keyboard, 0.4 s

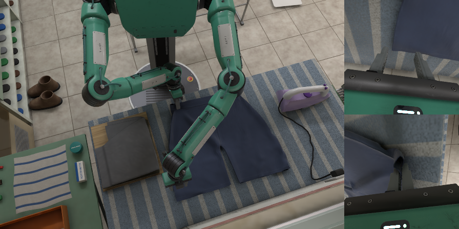R 19 1197 538, 14 88 -45, -25 47 85, 4. L 18 1133 132, 8 96 -25, 96 0 29, 53. Base. Camera 2037, -1 93 38, 100 1 0

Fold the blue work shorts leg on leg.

R> z2 L> a2 f29 s18 i2 j1 x9
